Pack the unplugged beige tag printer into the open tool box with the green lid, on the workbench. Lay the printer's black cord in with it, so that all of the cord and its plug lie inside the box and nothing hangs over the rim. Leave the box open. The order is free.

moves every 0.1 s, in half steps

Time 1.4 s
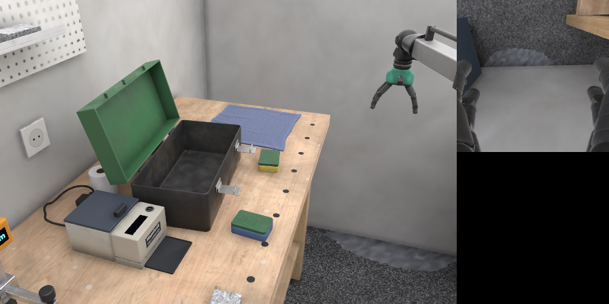C529 R654649596500600500406500534126t518426647i518574647m482574647r482426647e655587571

hold
Rt500498499i500503499m500503499r500497499
Rt500490495i500510495m500510495r500490495
Rt500481488i500520489m500520489r500480489
Rt500477483i500524484m500524484r500476484
Rt500483485i500519486m500519486r500481486
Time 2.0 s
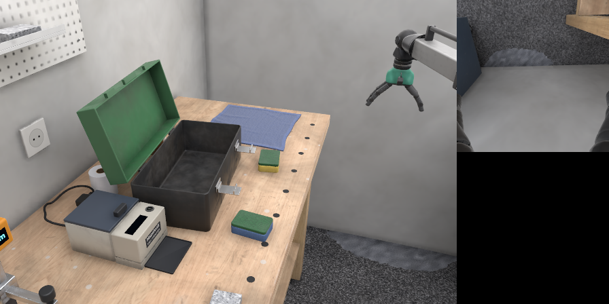C529 R654649596500600500406500534126t518404632i518595635m482595635r482405635e655587571

hold
Rt500497497
hold
Rt500501502i500499501m500499501r500501501
R491500488499502502500t500511509i500490506m500490506r500510506
R475500470497504503500t500512509i500487508m500487508r500513508
R458500451495508507500t500511509i500488508m500488508r500512508
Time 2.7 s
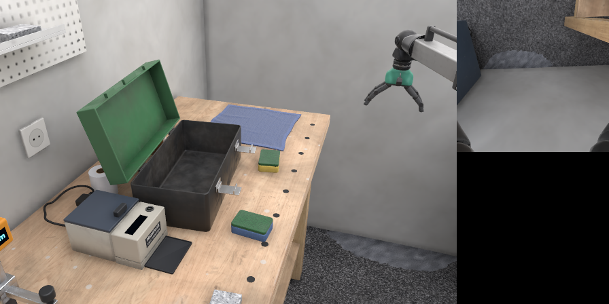C529 R651649593499600499406499535126t518408635i518593635m482593635r482407635e654587568

R446498437495510509500t500511508i500489507m500489507r500511507
R438498423492512510500t500504503i500494504m500494504r500506504
R430498416492512512500t500505503i500494504m500494504r500506504
R428498415492514512500t500504502i500492504m500492504r500508504
R427496413492514512500t500520507i500468509m500468509r500532509
